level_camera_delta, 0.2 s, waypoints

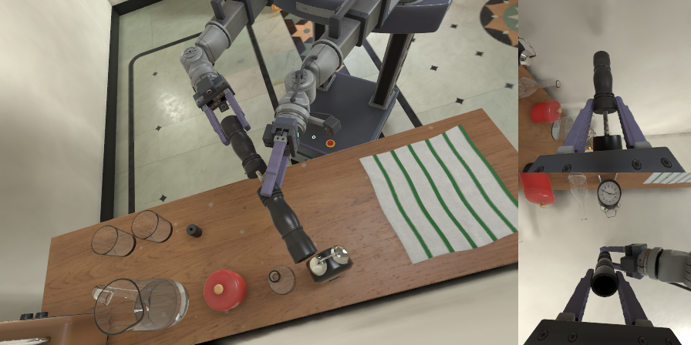R -136 428 301, 45 0 -89, 87 -21 44, 40. L -66 428 162, -29 0 -96, -1 -100 0, 40. Camera 723, -18 89 43, 98 20 0

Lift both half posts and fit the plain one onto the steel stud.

R501500498528501443490 L499500502500500500490
